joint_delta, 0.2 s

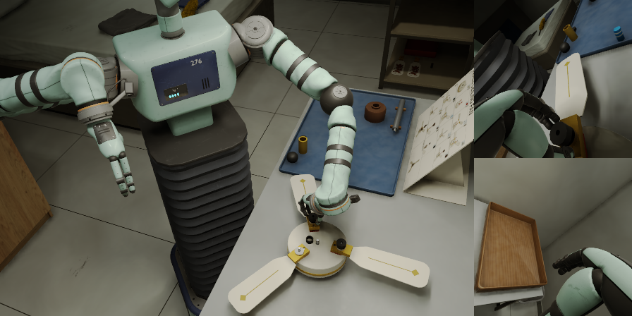R joints 99 79 -64 109 118 -101 85, 471 -240 1336, 0 0 -100, 100 0 0, 81, tips 13 -10 103, 18 89 104, 3 90 105. L joints 61 39 -76 64 142 -117 -99, 420 219 903, 1 1 -100, 99 14 1, 35, tips 12 -16 104, 18 -63 105, 4 -63 105. Torso joints 372. Base. Camera 1167 -215 1938, -71 21 -67, 37 92 -10

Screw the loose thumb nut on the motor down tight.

L460554540533501636612501t500500500i500500500m500500500 B500500500
